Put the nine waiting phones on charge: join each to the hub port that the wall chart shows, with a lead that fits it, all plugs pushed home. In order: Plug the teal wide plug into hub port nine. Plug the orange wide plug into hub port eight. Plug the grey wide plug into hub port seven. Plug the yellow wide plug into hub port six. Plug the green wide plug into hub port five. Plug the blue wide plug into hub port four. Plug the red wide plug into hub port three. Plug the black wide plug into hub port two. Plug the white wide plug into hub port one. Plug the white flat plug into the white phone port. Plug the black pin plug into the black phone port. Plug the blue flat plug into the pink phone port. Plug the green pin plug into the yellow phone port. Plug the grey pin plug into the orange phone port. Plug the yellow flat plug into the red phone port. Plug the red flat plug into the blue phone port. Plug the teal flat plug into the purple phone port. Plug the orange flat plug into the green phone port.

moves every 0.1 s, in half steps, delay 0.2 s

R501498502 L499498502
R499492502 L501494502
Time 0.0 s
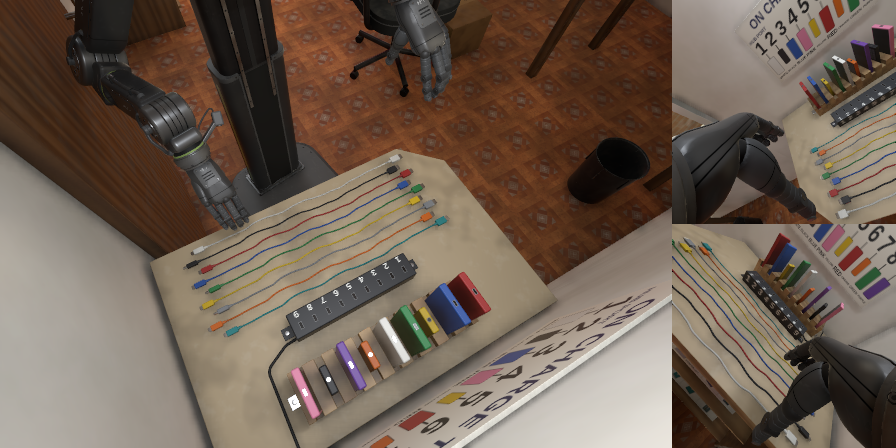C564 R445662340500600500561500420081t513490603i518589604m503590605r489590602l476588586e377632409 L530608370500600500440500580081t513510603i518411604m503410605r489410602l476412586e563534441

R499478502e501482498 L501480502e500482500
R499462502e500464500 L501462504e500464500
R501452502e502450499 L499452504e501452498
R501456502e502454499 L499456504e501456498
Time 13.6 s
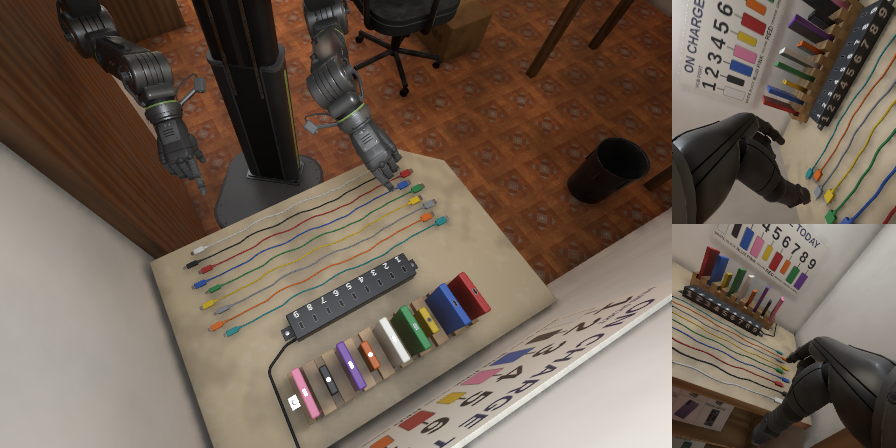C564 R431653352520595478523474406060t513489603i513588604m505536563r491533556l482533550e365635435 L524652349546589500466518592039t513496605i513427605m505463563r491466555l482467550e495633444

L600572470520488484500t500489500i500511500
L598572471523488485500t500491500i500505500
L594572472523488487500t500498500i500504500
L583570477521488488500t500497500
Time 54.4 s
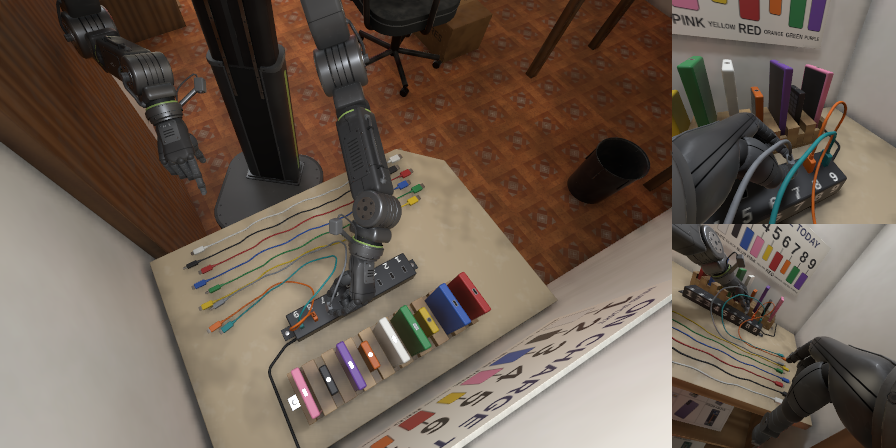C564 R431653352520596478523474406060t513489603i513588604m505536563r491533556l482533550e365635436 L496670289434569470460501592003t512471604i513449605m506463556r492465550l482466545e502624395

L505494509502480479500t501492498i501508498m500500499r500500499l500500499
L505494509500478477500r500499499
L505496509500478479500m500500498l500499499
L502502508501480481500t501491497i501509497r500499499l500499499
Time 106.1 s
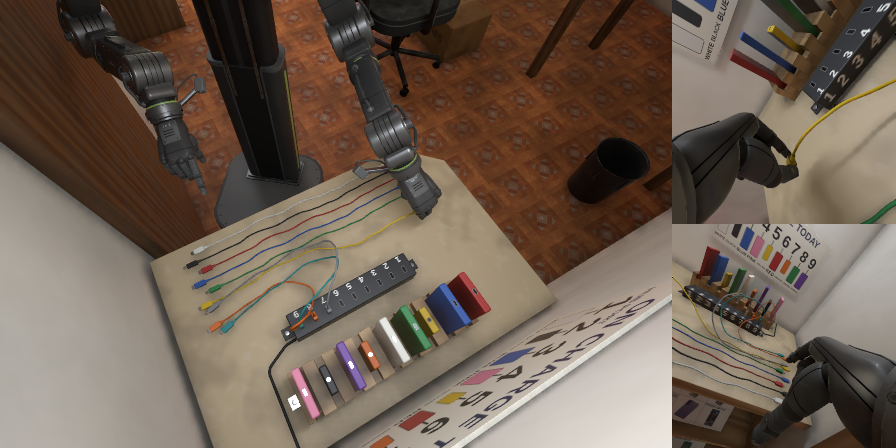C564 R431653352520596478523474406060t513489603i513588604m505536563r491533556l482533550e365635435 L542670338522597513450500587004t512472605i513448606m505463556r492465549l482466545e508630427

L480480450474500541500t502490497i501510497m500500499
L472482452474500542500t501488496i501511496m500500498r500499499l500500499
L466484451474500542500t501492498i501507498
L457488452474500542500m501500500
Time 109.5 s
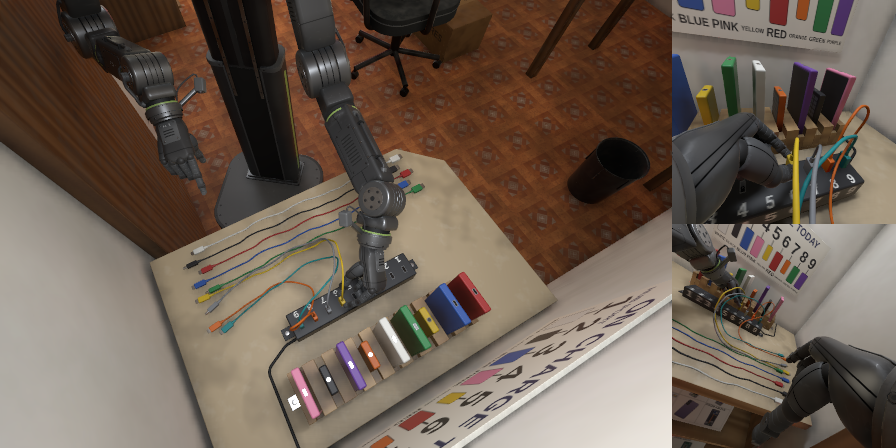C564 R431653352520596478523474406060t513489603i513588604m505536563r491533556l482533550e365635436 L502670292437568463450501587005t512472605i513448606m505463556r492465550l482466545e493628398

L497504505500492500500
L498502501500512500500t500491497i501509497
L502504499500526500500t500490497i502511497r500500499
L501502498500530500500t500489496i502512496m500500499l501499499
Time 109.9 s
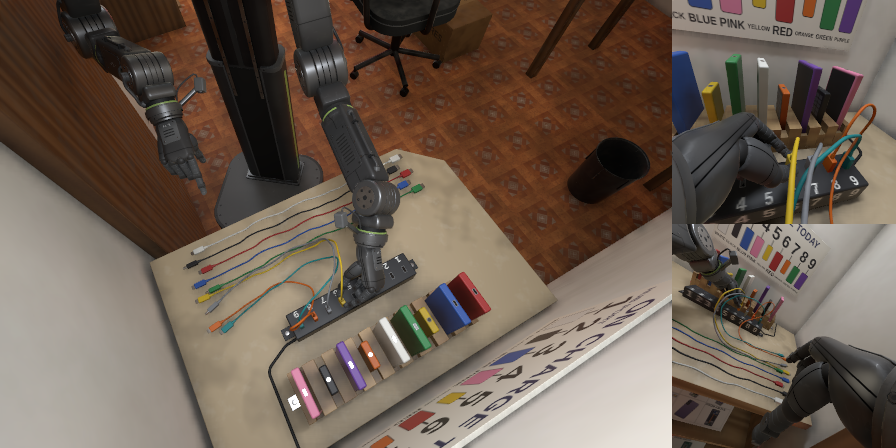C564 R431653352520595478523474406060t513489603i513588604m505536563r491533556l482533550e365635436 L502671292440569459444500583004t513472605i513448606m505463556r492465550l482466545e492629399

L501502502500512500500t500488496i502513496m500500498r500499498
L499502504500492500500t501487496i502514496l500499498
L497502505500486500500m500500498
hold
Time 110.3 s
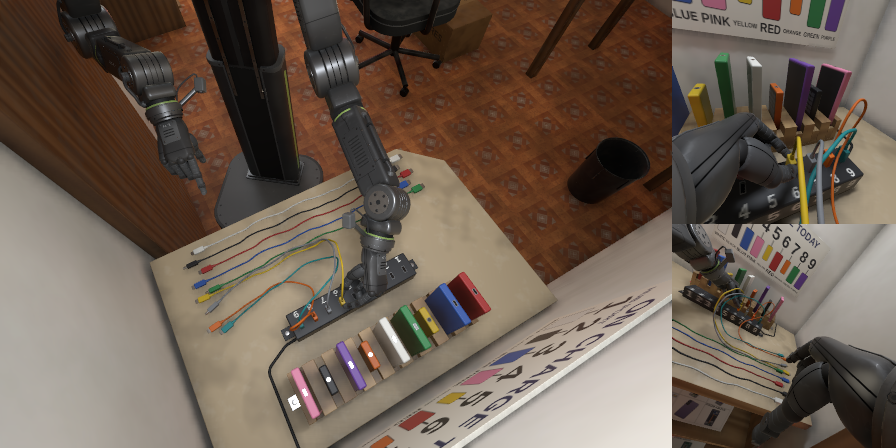C564 R431653352520596478523474406060t513489603i513588604m505536563r491533556l482533550e365635435 L502671292435569468456501590004t512472604i513448606m505463555r492465549l482465544e497626396

Li502514495r499500499
L499502502500498500500
hold
hold
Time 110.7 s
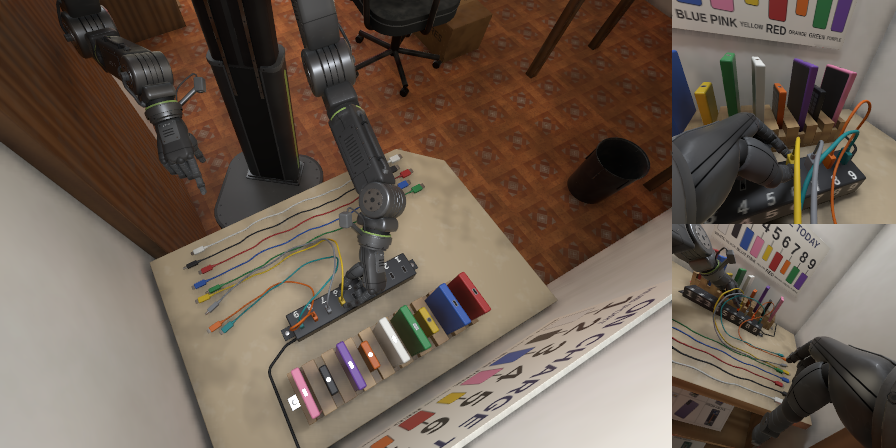C564 R431653352520595478523474406060t513489603i513588604m505536563r491533556l482533550e365635435 L502671292437568464451501587004t513471605i513448606m505463553r492464547l482465543e496627398

hold
L495502504499492498500t501477491i503522491m500500501r500500501
L493502506499486498500t503467483i506531483
L493506506500486500500t504465481i505534480
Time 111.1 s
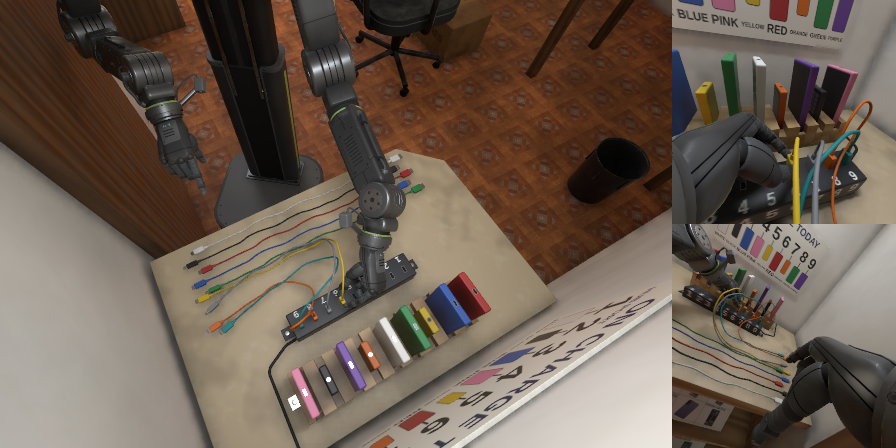C564 R431653352520595478523474406060t513489603i513588604m505536563r491533556l482533550e365635435 L502671292437568463450501587004t513472605i513449606m505463553r491464547l481465543e496627398

L493508504500490500500m500500499r500500499
L495512504498496499500
L497516505495498497500
L499518504498500499500
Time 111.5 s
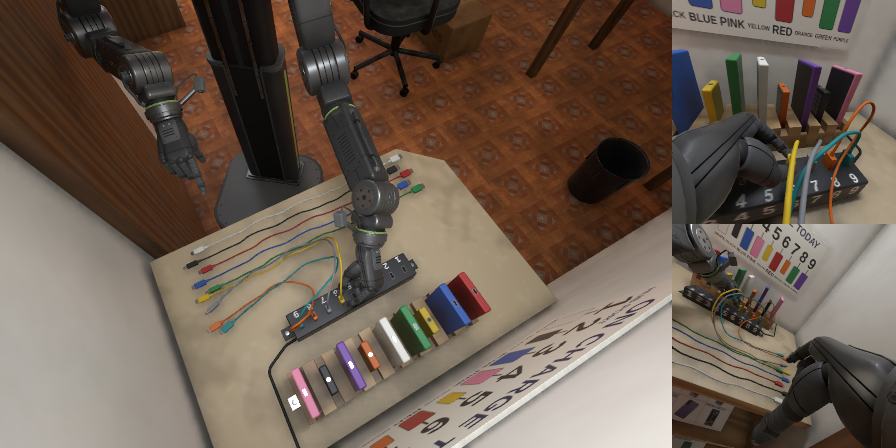C564 R431652352520595478523474406060t513489603i513588604m505536563r491533556l482533550e365635435 L502672293440568459444501583002t511470604i514449606m505463553r491464548l481465543e493629400

L501518502504500501500
L499516498509500504500
L497516497511500503500
L495510497505500503500
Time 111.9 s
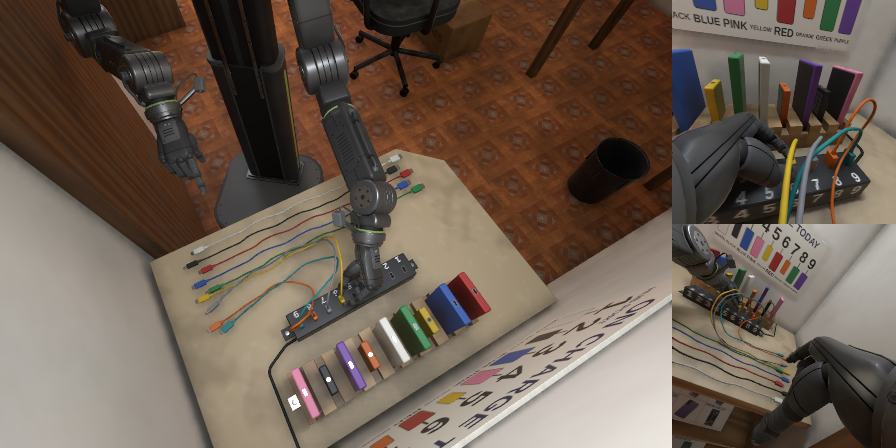C564 R431652352520595478523474406060t513489603i513588604m505536563r491533556l482533550e365635435 L502673293441568457444503583002t512470604i514449606m506463553r491464547l481465543e493629400

L494510502499500498500
L495510504t506466481
hold
L497510503
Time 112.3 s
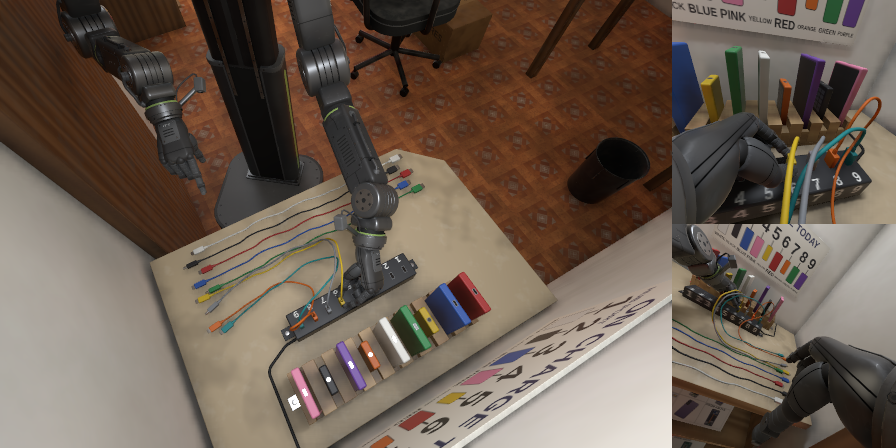C564 R431653352520595478523474406060t513489603i513588604m505536563r491533556l482533550e365635435 L502673292440568459444500583002t512470604i514449606m506463553r491464547l481465543e493628399

hold
hold
L499504502t504472486i505529485
L499498502t503480492i503521491
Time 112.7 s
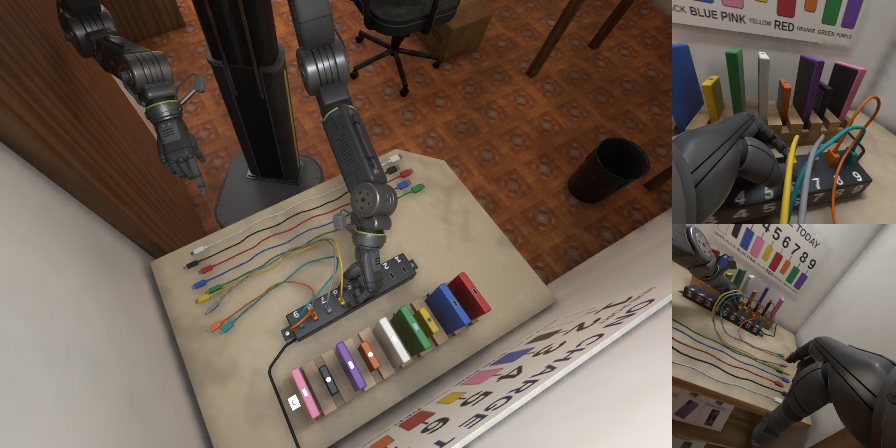C564 R431652352520595478523474406060t513489603i513588604m505536563r491533556l482533550e365635435 L502674293440569458444501583002t513470604i514449606m506463553r491464547l481465543e493628399

Lt501493498i501508498
L499500502500500500500t501500500i501500500
L499500502t501501500i501499500
Lt500501500i500498500
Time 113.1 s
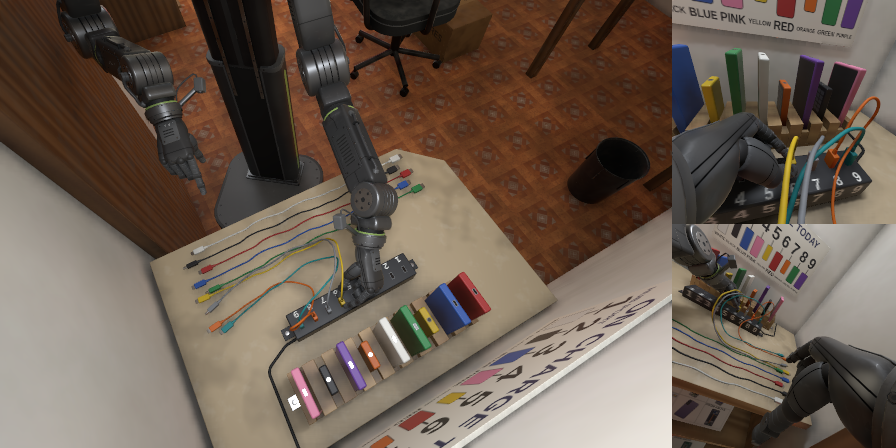C564 R431653352520596478523474406060t513489603i513588604m505536563r491533556l482533550e365635435 L502673292440569459444501583004t512471604i513448606m506463553r491464547l481465543e493629399

Lt500502500i500498500
Lt500505499i500495499m500500502r500501501l500500501
Lt500507499m500500505r500502503l500500502
Lt500505500i499497499r500501505l500501503
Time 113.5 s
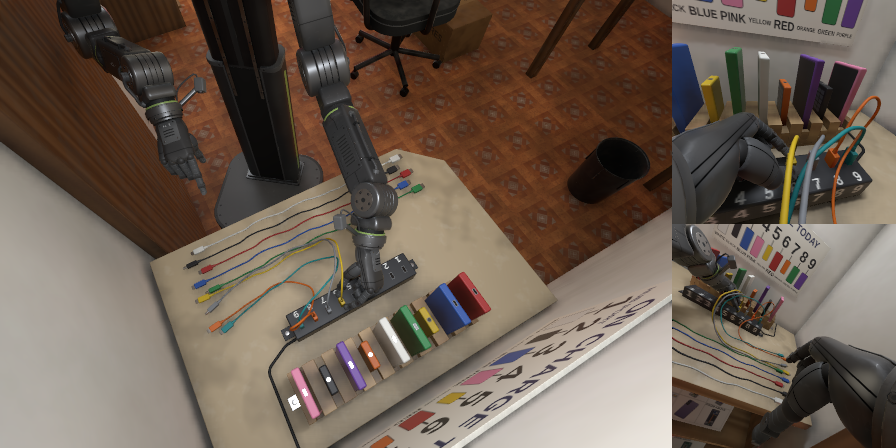C564 R431653352520596478523474406060t513489603i513588604m505536563r491533556l482533550e365635435 L502674292440569459444500583008t513474605i514445606m506463553r491464547l481465543e493629400

Li499500500m500500505l501502505
Lm500500505r500500502l501501503
L501492504m500500502r500500502l500500502
L506484507m500500502l500500501
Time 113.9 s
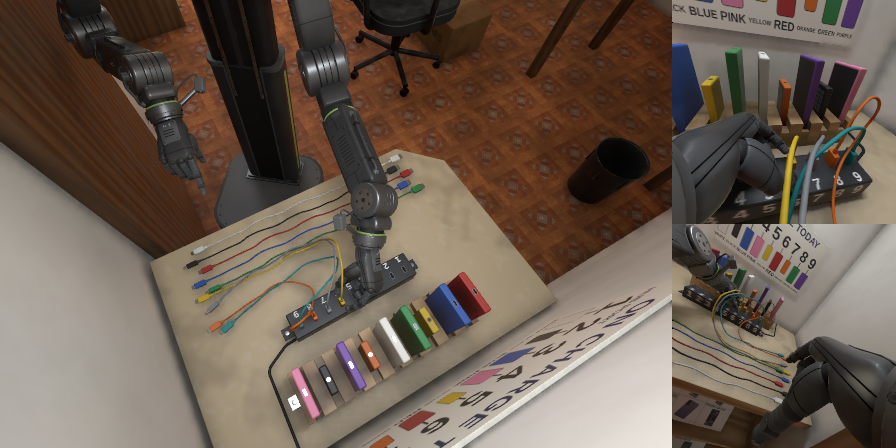C564 R431653352520596478523474406060t513489603i513588604m505536563r491533556l482533550e365635435 L502673292440569459444501583015t513480604i513442605m506463559r491466552l482466547e493629400

L515470510r500500502l500500501
L521462515501500498500i500501500m500501502r500500503l501501502
L523458523507502488500t500495499i500505499m500500501r500500501l501501501
L522460533514502475500t500498500i500501500r500500501l501501501
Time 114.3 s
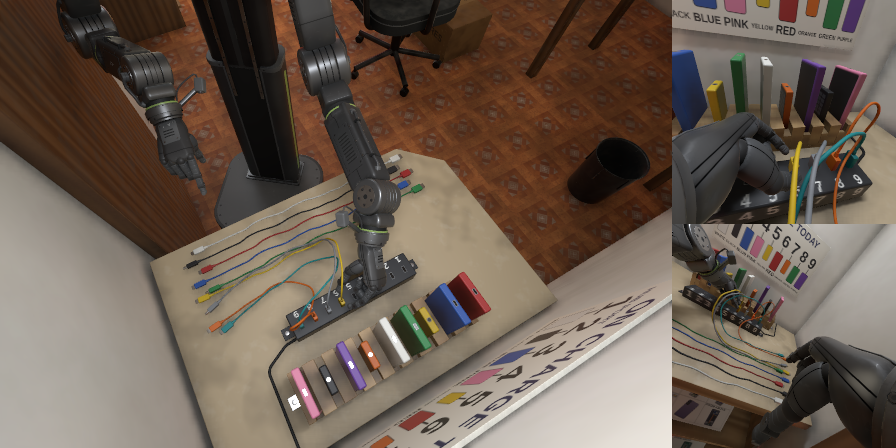C564 R431653352520596478523474406060t513489603i513588604m505536563r491533556l482533550e365635435 L504671293440569459444501583015t513480604i513442605m506463561r491466554l482466549e493629400

L525470545519502465500t500496499i500504499
L528482556523502462500t500501500i500499500
L533492566525502462500
L536500571525504462500
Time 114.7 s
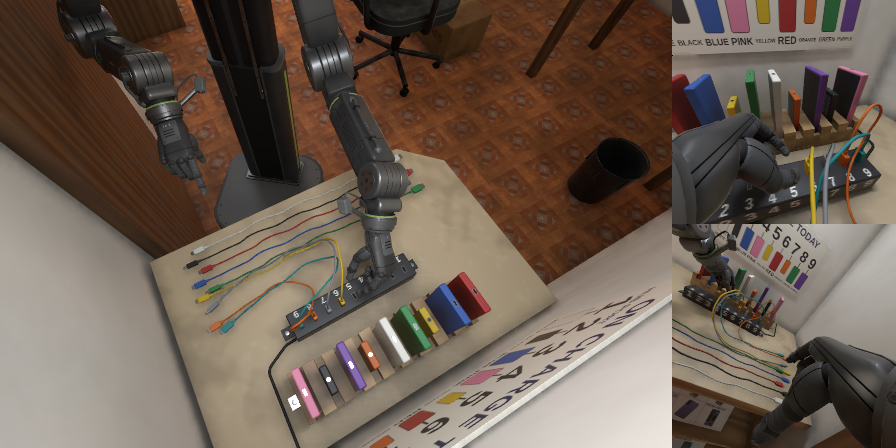C564 R431653352520596478523474406060t513489603i513588604m505536563r491533556l482533550e365635435 L508665299450579465445502583010t513476604i513446605m506463562r491466555l482467550e495630405

L539506574525504462500
L540508576525504462500
L540510576524502460500
L540512576524502460500
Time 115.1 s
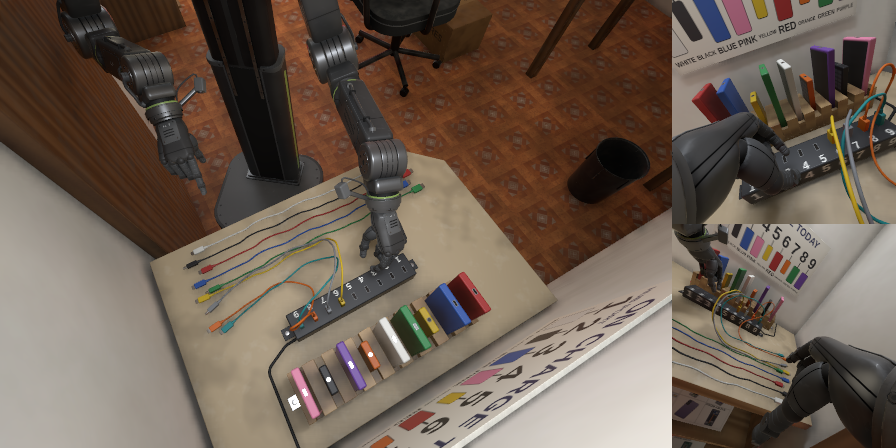C564 R431653352520596478523474406060t513489603i513588604m505536563r491533556l482533550e365635435 L515666311469592478446502584012t513478604i513444605m506463562r491466555l482468550e498632412

L540512576524504460500
L540512578525504462500
L540512578525504462500
L540514578525502462500
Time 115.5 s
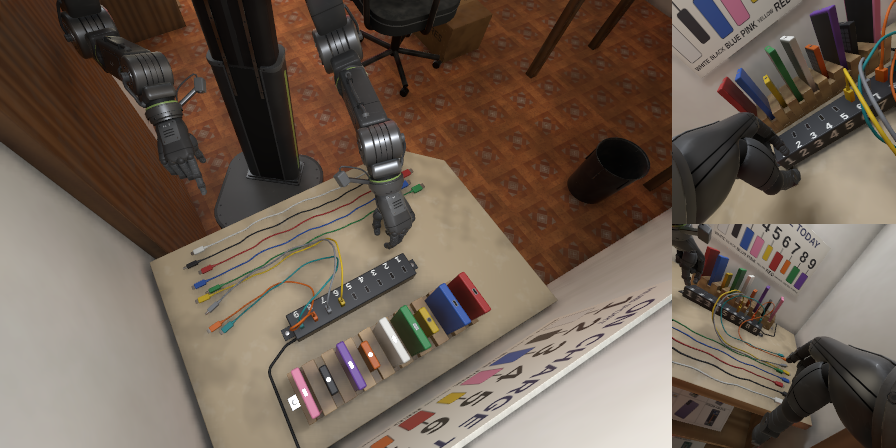C564 R431653352520596478523474406060t513489603i513588604m505536563r491533556l482533550e365635435 L523668324491599491448503586012t513478604i513444605m506463562r491466555l482468550e501632420

L540514576526502459500
L540514576524502460500
L540514576524502460500
L540516576525502462500e519490545
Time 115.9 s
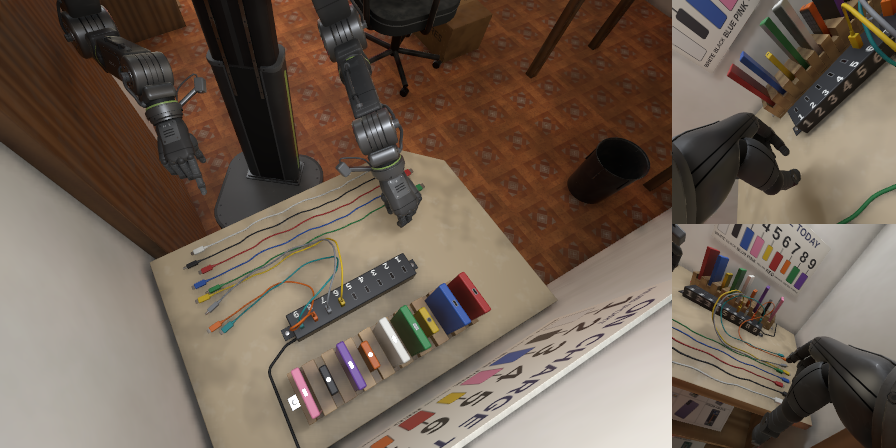C564 R431653352520596478523474406060t513489603i513588604m505536563r491533556l482533550e365635435 L531670337514599505450503587012t513478604i513444605m506463562r491466555l482468550e504632429

L539518574525502462500
L536520571525502462500
L535526567525502462500
L531532560525504462500
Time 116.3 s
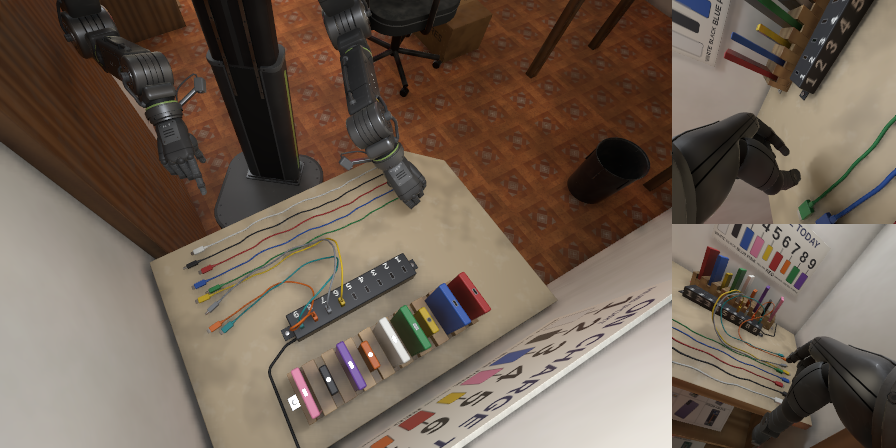C564 R431653352520596478523474406060t513489603i513588604m505536563r491533556l482533550e365635435 L539673350536592518452502588012t513478604i513444605m506463562r491466555l482468550e506630437

L524538547521504465500
L514538534517502470500
L506528521511500480500
hold
